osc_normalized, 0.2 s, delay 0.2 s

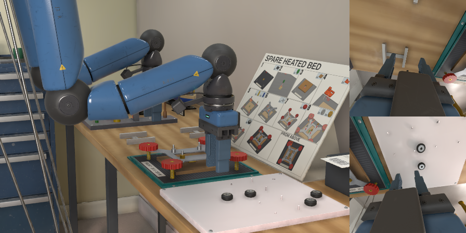R 412 -287 67, 0 1 -100, 0 -100 -1, 37. L 447 226 75, 0 1 -100, -1 -100 -1, 64. Base. Camera -97 -1289 405, 37 91 -20, 93 -38 0

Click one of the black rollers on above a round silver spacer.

[-0.003, -0.077, -0.002, 0.000, 0.000, 0.000, 0.22, 0.000, 0.000, 0.000, 0.000, 0.000, 0.000, -0.35, 0.000, 0.000, 0.000]
